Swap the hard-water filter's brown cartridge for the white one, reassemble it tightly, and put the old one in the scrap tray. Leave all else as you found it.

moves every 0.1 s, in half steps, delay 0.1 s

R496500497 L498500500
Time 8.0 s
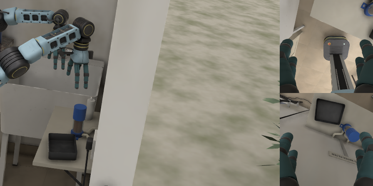C524 R467681659500600500461500592112t519434631i519566631m481566631r481434631e411656615 L433698742500600500539500408112t519566631i519434631m481434631r481566631e358660744

hold
Re508510502
L496498497t500499500i500501500m500501500r500499500
R493512493e515508476 L496502487500508500500t500488500i500512500m500512500r500488500
R487528481e512498447 L498510469500522500500
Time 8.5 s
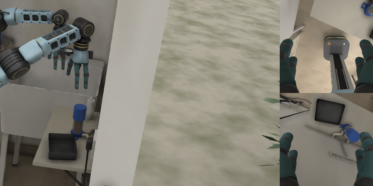C524 R467681659500600500461500592112t519434631i519566631m481566631r481434631e412657615 L433698742500600500539500408112t519565631i519435631m481435631r481565631e358660744

R480550468 L497522442500544500500t500489500i500511500m500511500r500489500
R472568454 L498532416500564500500t500489500i500511500m500511500r500489500
R466582447 L497538398500580500500t500489500i500511500m500511500r500489500
R464590444e506520393 L499542390500588500500t500490500i500511500m500511500r500489500
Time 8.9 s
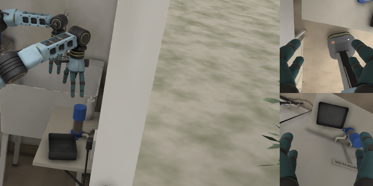C524 R464690653500600500461500592112t519434631i519566631m481566631r481434631e413656602 L433702731500600500512500401084t519549631i519449631m481449631r481551631e358660743

R464592442e511534400 L498544385498592500500i500511500m500511500r500489500
R464590442e514546405 L500546384498592500500i500503500m500503500r500497500
R461584438e508550408 L498548384498592500500t500492499i500511499m500511499r500489499
R456576432e504558407 L498546384498592500500t500500499i500499500m500499500r500501500
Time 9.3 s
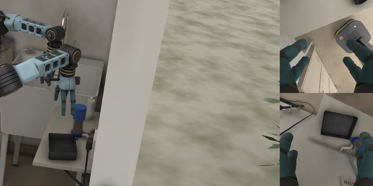C524 R458707643500600500461500592112t519434631i519566631m481566631r481434631e414660582 L433711711500600501457500410067t519542631i519459632m481459632r481541632e362661740

R451564425e491558409 L497544387498590500500t500502500
R448552419e481560409 L496542393498586500500
R445538414e475570410 L497536412498572500500
R442524409 L496526434498554500500
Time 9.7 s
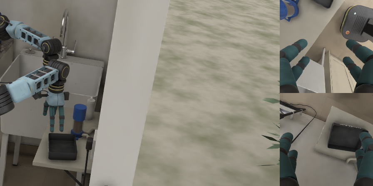C524 R450718629501600501461500592112t519434631i519566631m481566631r481434631e412670565 L433719691500600501416500446067t519542631i519459632m481459632r481541632e368664734

R441512405 L497516461498534500500
R441504405
R441500405
R441498405
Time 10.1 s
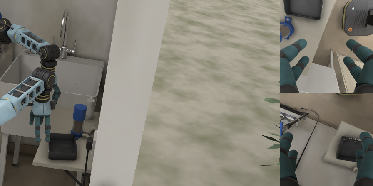C524 R440721612501600501461499592112t519434631i519566631m481566631r481434631e405685549 L433722684500600500407500464068t519542631i519458632m481458632r481542632e372667730

R450500423
R465500448
R480500468
R486498477e487520493
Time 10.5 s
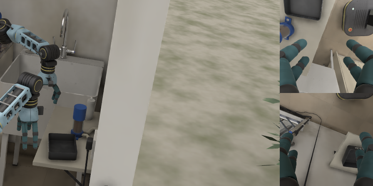C524 R432721599501600501461499592112t519434631i519566631m481566631r481434631e397701540 L433721684500600500407500464068t519542631i519458632m481458632r481542632e372667730

R486496477e478498488 Le500500498
R484496479e472492488
R482498476e466486487 L496498499
R481496474e462486487
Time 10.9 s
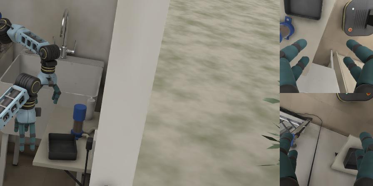C524 R431721596500600501461499592112t519434631i519566631m481566631r481434631e395702539 L433722684500600500407500464068t519542631i519458632m481458632r481542632e372667730

R481496474e464486487
R479496470
R469498449
R458500431e399488474
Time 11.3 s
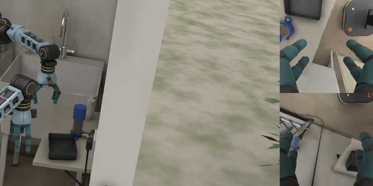C524 R428721591500600500461500592112t519434631i519566631m481566631r481434631e388700537 L433721684500600500407500464068t519542631i519458632m481458632r481542632e372667730

R456498432e394484478
R465498448e415480488
R481498474
hold
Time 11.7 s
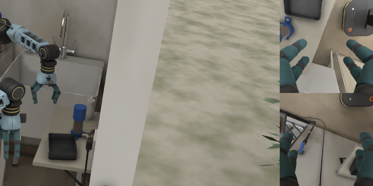C524 R421721580500600500461500592112t519434631i519566631m481566631r481434631e371698533 L433721683500600500407500464068t519542631i519458632m481458632r481542632e372667730

R498498500
hold
hold
hold
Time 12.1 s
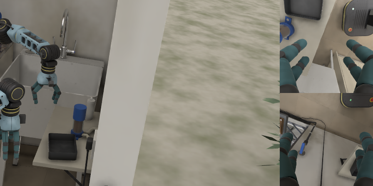C524 R421721579500600500461500592112t519434631i519566631m481566631r481434631e369697533 L433722684500600500407500464068t519542631i519458632m481458632r481542632e372667730

hold
R495498503 L495498503
hold
hold
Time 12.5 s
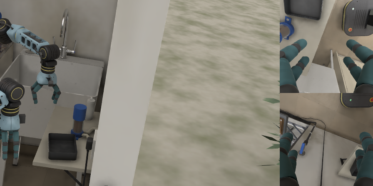C524 R421721580500600500461500592112t519434631i519566631m481566631r481434631e369697533 L433721684500600500407500464068t519542631i519458632m481458632r481542632e372667730

R496498501
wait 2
B502500500
B509500500
B521500500
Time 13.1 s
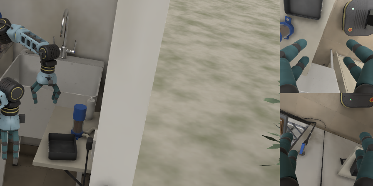C524 R421721580500600500461500592112t519434631i519566631m481566631r481434631e370697533 L433721684500600500407500464068t519542631i519458632m481458632r481542632e373667731

B535500500
B545500500
B551500500
B552500501
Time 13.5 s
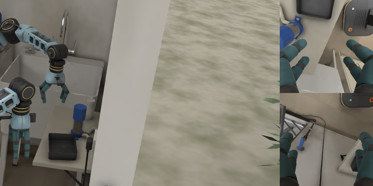C524 R435721586500600500461500592112t519434631i519566631m481566631r481434631e387697540 L447721690500600500407500464068t519542631i519458632m481458632r481542632e389667738

B550500501
B543500500
B533499500
B520499500
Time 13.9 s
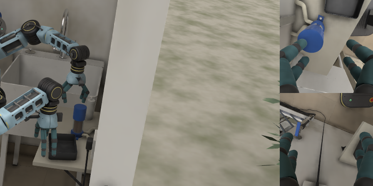C524 R455721594500600500461500592112t519434631i519566631m481566631r481434631e403697548 L467722698499600500407499464068t519542631i519458632m481458632r481542632e406666745

hold
hold
hold
hold
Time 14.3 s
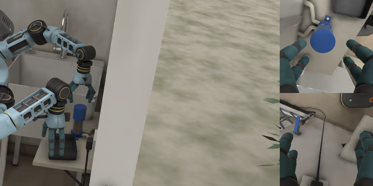C524 R457721595500600500461500592112t519434631i519566631m481566631r481434631e405697548 L469721699500600500407500464068t519542631i519458632m481458632r481542632e408666746

hold
hold
hold
hold
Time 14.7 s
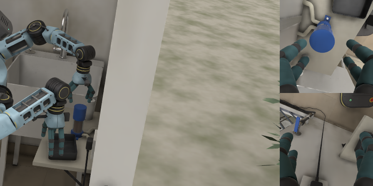C524 R457721595500600500461500592112t519434631i519566631m481566631r481434631e406697548 L470722699499600500407499464068t519542631i519458632m481458632r481542632e408667746

hold
hold
hold
L504512501500504500500t500495500i500504500m500504500r500496500
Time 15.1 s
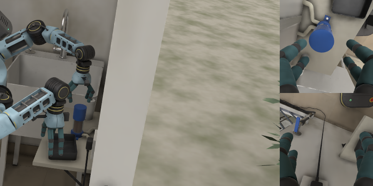C524 R457721595500600500461500592112t519434631i519566631m481566631r481434631e405697548 L469721699500600500407500464068t519542631i519458632m481458632r481542632e408667746

L508524502500510500500
L512536502500512500500t500495500
L512544502500512500500t500495500i500504500m500504500r500496500
L508550502500508500500i500505500m500505500r500495500
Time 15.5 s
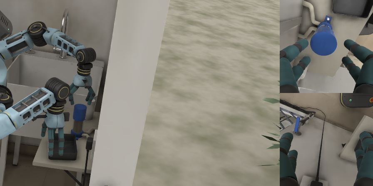C524 R457721595500600500461500592112t519434631i519566631m481566631r481434631e405697548 L471725699499600500405500468060t519538631i519461632m481461632r481539632e409669745

L504552501500506498500t500494499i500509499m500509499r500491499
L498546500t500499500i500503500m500503500r500497500
L498536502
L496520501i500498500m500498500r500502500
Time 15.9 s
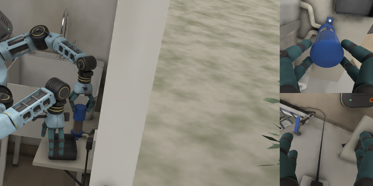C524 R457721595500600500461500592112t519434631i519566631m481566631r481434631e405697548 L472735699500600500404500472049t519533631i519468631m481468631r481532631e412673746

hold
L498500502
hold
hold
hold
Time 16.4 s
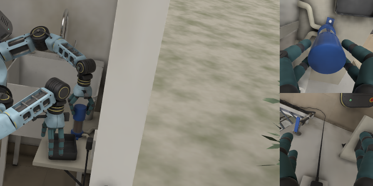C524 R457721595500600500461500592112t519434631i519566631m481566631r481434631e405697548 L472737699500600500404500472052t519534631i519466631m481466631r481534631e412674746

Lt500495500i500505500m500505500r500495500
hold
Lt500498500i500505500m500505500r500495500
Lt500501500i500505500m500505500r500495500
Lt500494499i500508499m500508499r500492499
L498500502t500483496i500523494m500522494r500477494
Lt500473492i500535486m500534486r500464486
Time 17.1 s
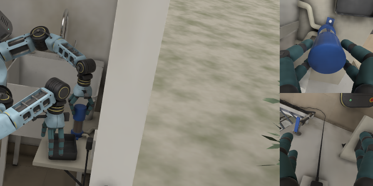C524 R457721595500600500461500592112t519434631i519566631m481566631r481434631e405697548 L472737699500600500404500472045t519532631i519471631m481471631r481530631e412674746

Lt500473490i500538483m500537483r500461482
L498498502500498500500r500462483
L498498502500492500500t499475491
L498498502500482500500i500538483
L498498502498460500500
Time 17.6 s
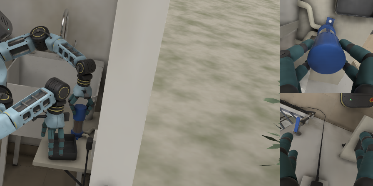C524 R457721595500600500461500592112t519434631i519566631m481566631r481434631e405697548 L472737699500600500404500471041t519529630i519472631m481473631r481528631e412674746

L498498502498436500500e496486489
L498498502500406500500
L498498502500384500500
L500498502500372500500
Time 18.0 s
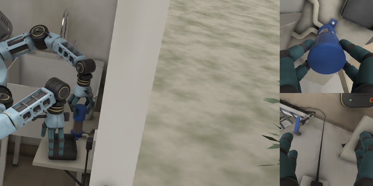C524 R457721595500600500461500592112t519434631i519566631m481566631r481434631e406697548 L472737699500600500425500433041t519529630i519472631m481473631r481528631e411671744

L500498502498368500500e494476478
L500498502498366500500
L500498502500366500500
L500498502500368500500
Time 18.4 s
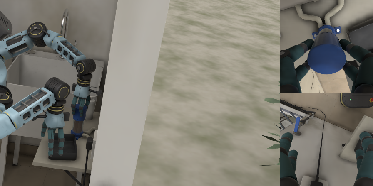C524 R457721595500600500461500592112t519434631i519566631m481566631r481434631e406697548 L472737699500600500486500401041t519529630i519472631m481473631r481528631e410667742

L500498502500368498500e489474471
L500498502500368498500
L500498502500368498500
L499498504500366500500e495488483
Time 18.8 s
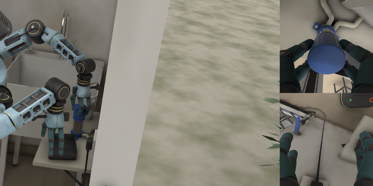C524 R457721595500600500461500592112t519434631i519566631m481566631r481434631e406697548 L472736699500600500563500422041t519529630i519472631m481472631r481528631e408663737

L499498504500366500500e499498494
L499498504500368500500e502502500
L499498504500368498500e498500498
L499498504500368498500e500500498
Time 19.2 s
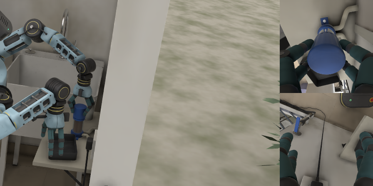C524 R457721595500600500461500592112t519434631i519566631m481566631r481434631e406697548 L472736699499600500600501502041t519529630i519472631m481472631r481528631e407662736

L499498504500368498500e500502500
L499498504500368500500
L497498504500368500500e501500496
L497498504502366500500e502502500
